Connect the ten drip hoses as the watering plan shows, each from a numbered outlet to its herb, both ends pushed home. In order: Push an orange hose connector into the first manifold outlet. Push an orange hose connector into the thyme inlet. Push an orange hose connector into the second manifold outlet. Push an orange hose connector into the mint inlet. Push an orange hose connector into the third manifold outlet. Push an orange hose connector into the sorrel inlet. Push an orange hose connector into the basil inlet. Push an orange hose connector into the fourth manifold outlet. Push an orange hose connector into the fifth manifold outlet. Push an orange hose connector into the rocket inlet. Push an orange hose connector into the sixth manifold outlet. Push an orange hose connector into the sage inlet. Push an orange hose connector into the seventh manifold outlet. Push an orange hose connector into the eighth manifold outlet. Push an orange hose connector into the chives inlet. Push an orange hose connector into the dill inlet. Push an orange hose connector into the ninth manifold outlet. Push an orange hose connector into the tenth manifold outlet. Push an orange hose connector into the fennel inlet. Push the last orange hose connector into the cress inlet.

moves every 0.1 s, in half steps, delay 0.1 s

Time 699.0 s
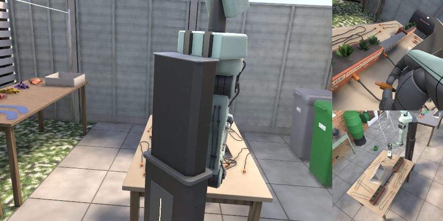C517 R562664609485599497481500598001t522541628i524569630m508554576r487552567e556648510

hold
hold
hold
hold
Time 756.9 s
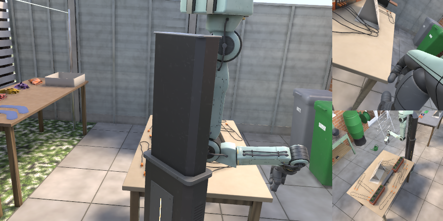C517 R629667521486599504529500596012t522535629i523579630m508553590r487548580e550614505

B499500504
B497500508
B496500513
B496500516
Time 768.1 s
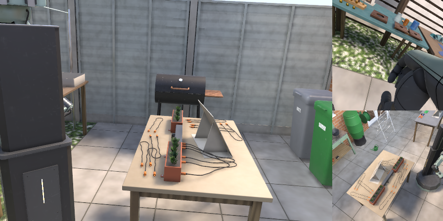C517 R333667618495599486406500534012t522535629i523579630m508553590r487548580e345614538

B559495441
B560495440
R502500501 B562495440
B563495438
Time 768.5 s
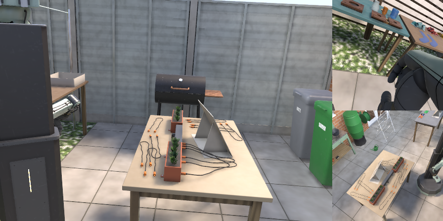C517 R338667644493599487414500552012t522535629i523579630m508553590r487548580e334614563

B563495436
B564495436
B565495435
B566495434
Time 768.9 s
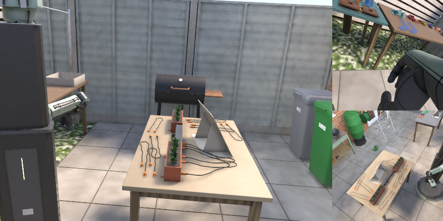C517 R349667670490599489427500568012t522535629i523579630m508553590r487548580e328614591

B566495434
B567495434
B567495434
B567495434
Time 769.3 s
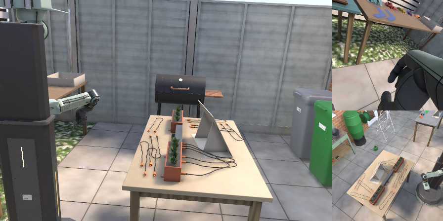C517 R366667694488599491443500582012t522535629i523579630m508553590r487548580e328614622

B567496434
B567496434
B567496433
B567496433
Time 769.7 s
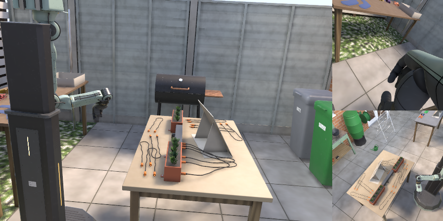C517 R388667715486599494463500593012t522535629i523579630m508553590r487548580e335614653

B566496433
B566496434
B566496434
B564496435
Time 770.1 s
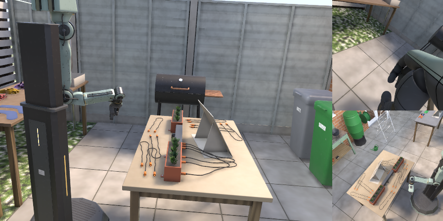C517 R413667730485599497483500599012t522535629i523579630m508553590r487548580e349614681

B563496435
B563496437
B563496438
B561496439
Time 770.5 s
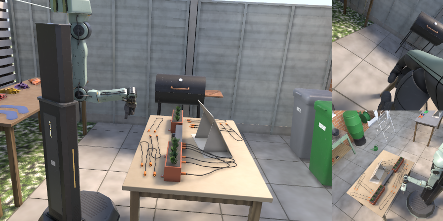C517 R440667739485599500504500600012t522535629i523579630m508553590r487548580e367614704

B559497440
B558497442
B557497442
B555497444
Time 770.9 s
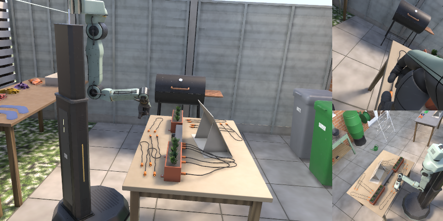C517 R467667742485599503524500597012t522535629i523579630m508553590r487548580e388614722

B553497446
B552497448
B550498450
B548498452
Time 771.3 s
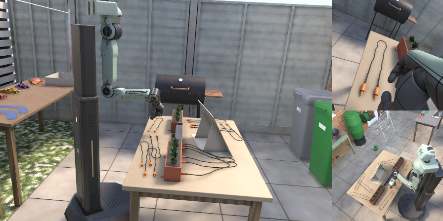C517 R491667740486599506541500591012t522535629i523579630m508553590r487548580e410614735

B546498453
B544498456
B542498458
B540498460
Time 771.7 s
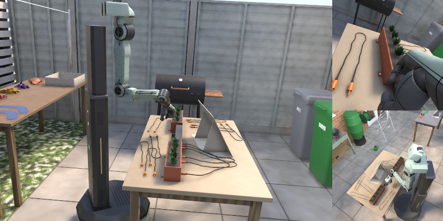C517 R511667735487599508554500584012t522535629i523579630m508553590r487548580e430614742

B538499463
B535499466
B533499467
B530499469
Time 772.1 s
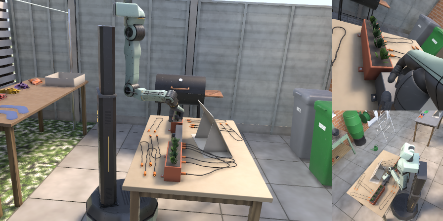C517 R527668729488599509564500577012t522535629i523579630m508553590r487548580e447614746

B527499472
B525499475
B523499479
R500500502 B520500482
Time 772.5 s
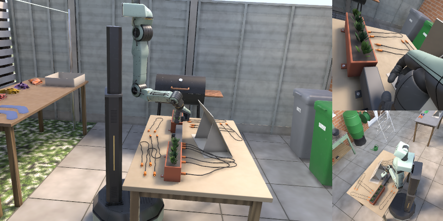C517 R538667723489599510571500570012t522535629i523579630m508553590r487548580e460614747

B517500484
B515500484
B512500486
B509500489
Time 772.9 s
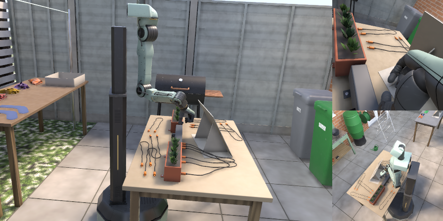C517 R545668720490599511574500567012t522535629i523579630m508553590r487548580e468614748

B506500492
B504500495
hold
hold
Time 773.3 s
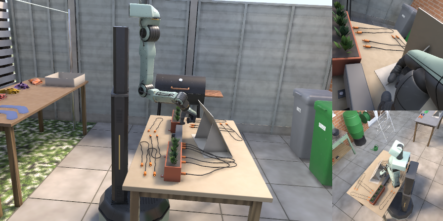C517 R547668718490599511576500565012t522535629i523579630m508553590r487548580e471614748

R493482511500492500500 B500500500
R485464525500482500500
R479456548500474502500
R476458572500470502500
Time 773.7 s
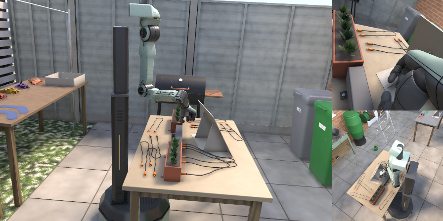C517 R546663721489599510571500570012t522535629i523579630m508553590r487548580e471614748

R480466590498470502500
R487472601500470502500
R497478602500472502500
R505486597500474500500
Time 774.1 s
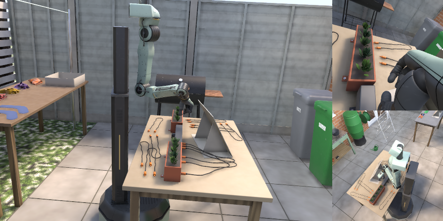C517 R541656739486599505553503584012t522535629i523579630m508553590r487548580e465613751

R512492594502476498500
R520496591502478498500
R526498589502478498500
R536502593502478498500
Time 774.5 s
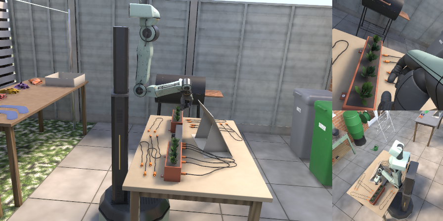C517 R544653760486599500536505593012t522535629i523579630m508553590r487548580e464613747

R545508598502476498500
R558518597502476498500
R568528592502476498500
R572538578502476498500
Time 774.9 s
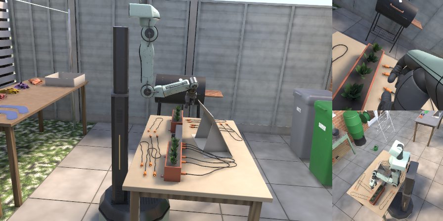C517 R554655780486599497518506598012t522535629i523579630m508553590r487548580e477614745

R572548562502478498500
R565556548502482498500
R555564530502484498500
R546572519502486498500
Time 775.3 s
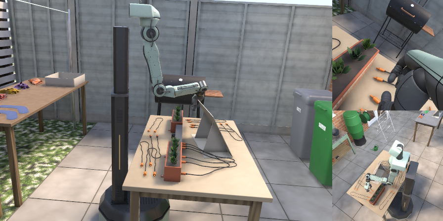C517 R569665795487599494501506600012t522535629i523579630m508553590r487548580e497611749

R535574512502488498500
R523574507502490498500
R514566502502492496500
R506548501
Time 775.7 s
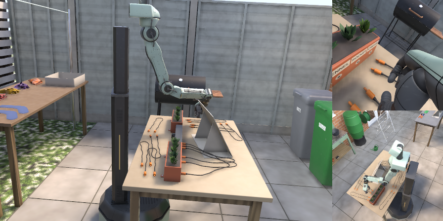C517 R577682798487599494491505599012t522535629i523579630m508553590r487548580e510608752

R502528500500498498500
hold
hold
hold
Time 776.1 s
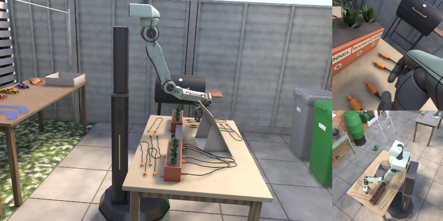C517 R577689798488599494488504599012t522535629i523579630m508553590r487548580e513606753

R498502500
R488512499
R478524498
R474528497500498500500
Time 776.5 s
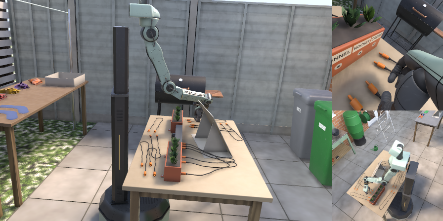C517 R576690798488599494489504599012t522535629i523579630m508553590r487548580e512607753

R476528497
R484526498
R492524499
R498518500
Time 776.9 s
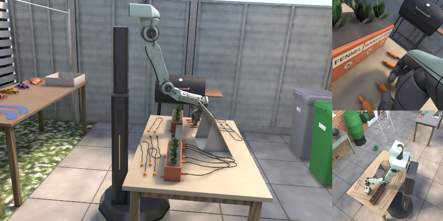C517 R572696797488599494488504599012t522535629i523579630m508553590r487548580e509608753

R500514500
hold
hold
R500500500i500499501
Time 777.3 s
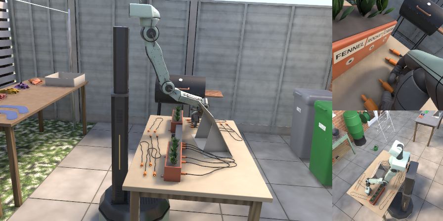C517 R571699797488599494488504599012t522535629i523579630m508553590r487548580e510607753

hold
hold
hold
Rt500501500i500498500
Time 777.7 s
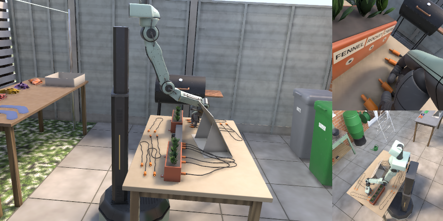C517 R571699797488599494488504599012t522535629i523578631m508553590r487548580e510607753

Rt500504500i500495500
hold
Rt500504500i501495500
Ri501495500
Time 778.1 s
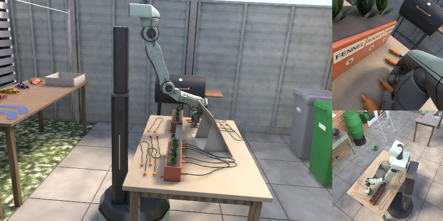C517 R571699797488599494488504599007t522537629i524574631m508553590r487548580e510607753

Ri501495500
Rt500498499i500499499
Rt500502498i500497498m500500497r500500498
Rt501506496i501494496m500499496r500500496
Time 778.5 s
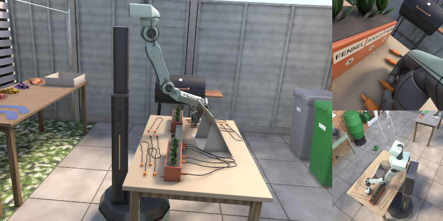C517 R571699797488599494488504599005t522538629i524571631m508553590r487548580e510607753

Rt501508497
Rt501508497i501493497m500500496r500500496
R500496500i501494498m500500496r500500497
R500492500t501507498m500500496r500500497
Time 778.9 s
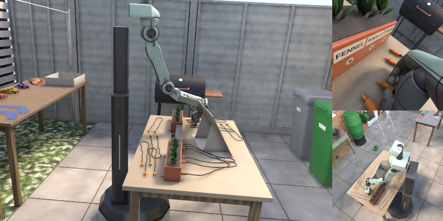C517 R571699797488599494488504599001t522540627i525569629m508552585r487548575e510607753

R500484500t501508498i501493498m500500496r500501497
R500478500t501508497m500500496r500501497
R500472500i501492497m500500496r500501497
R498468500
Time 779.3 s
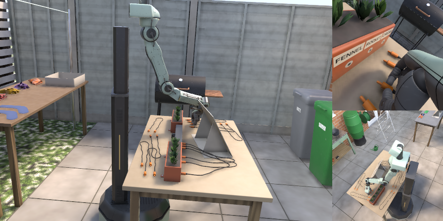C517 R571696797488599494488504599000t522541628i524568630m508552580r487549571e509608752

R500472500t502509497i502491496m500501497r500501497
R500478500
R500488500
Rm500501499r500501499
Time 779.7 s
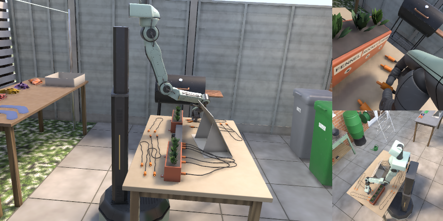C517 R571690797488599494488504599000t522541628i525568631m508553576r487550568e506609752

hold
hold
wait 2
R497486492492502497500
R494470479482506496500
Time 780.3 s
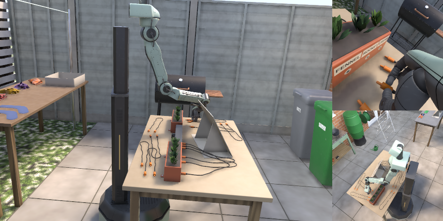C517 R571689797488599494488504599001t522541629i525568631m508554575r487551567e506609752

R486460460474510497500
R480458441466512498500
R472470422458514497500
R468488410454516499500
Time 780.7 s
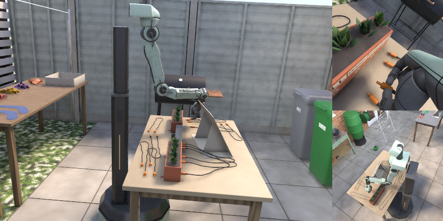C517 R569681788490597477495523597001t522541629i525568631m508554575r487551567e498611751

R464516407458514499500
R464538411462510500500
R470546426472506501500
R476544445480504502500
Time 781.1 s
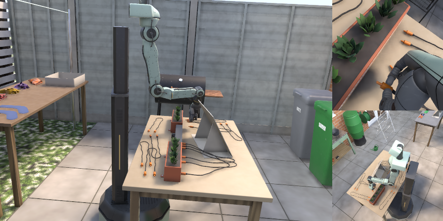C517 R561683767487585450505551586001t522541629i525568631m508554575r487551567e489613748

R482538464488502501500
R488530479492500499500
R495516491
R498504498
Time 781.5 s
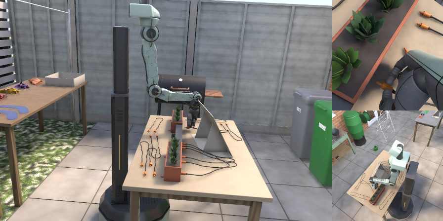C517 R557691758485580441506560580001t522541629i525568631m508554575r487551567e486613747

hold
hold
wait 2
R490498501500502500500
R480498502500504498500
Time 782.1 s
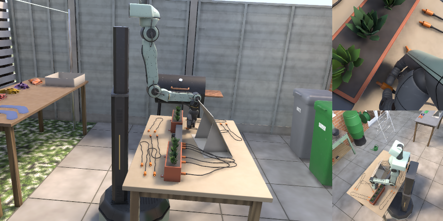C517 R557692757485579441506560580001t522541629i525568631m508554575r487551567e486613747

R482500502
R486500500
R490500501
R492500501
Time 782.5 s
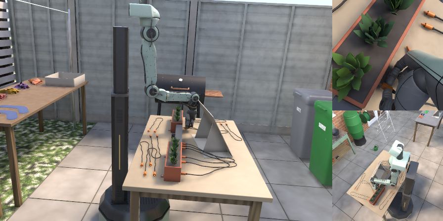C517 R553691758485580441508560579001t522541629i525568631m508554575r487551567e482614746

Rt503509496
hold
hold
R498500500
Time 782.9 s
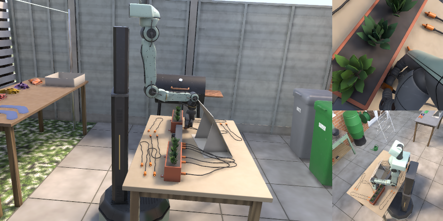C517 R552691758485580441508560579001t522541629i525568631m508554575r487551567e481614746

Rt503511495i501489494m500500501r500500501
R496500500500502498500t504518491i503483489m500500502
R492500499500506496500t505523487i505479486m500500501
R490500499498508496500
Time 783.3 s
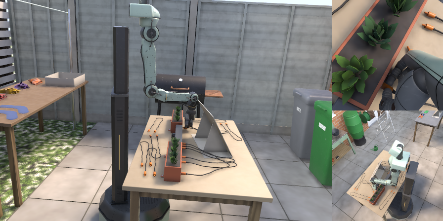C517 R552691758485580442510560579000t522542628i524568631m508554577r487551568e480614746

R488500499499508494500t505523487i505478485m500500499
R484500500501508494500r500500499
R482502500501506494500
R482502500499506494500
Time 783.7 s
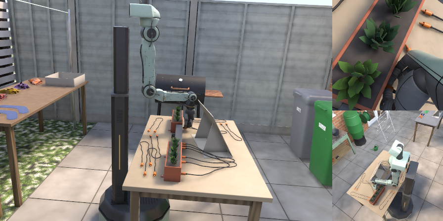C517 R550691758485581443517559579000t521542628i524568631m508554576r487551568e476614745

R478502500498506496500
R476502499
R474502501500502500500t505523487
R472502501
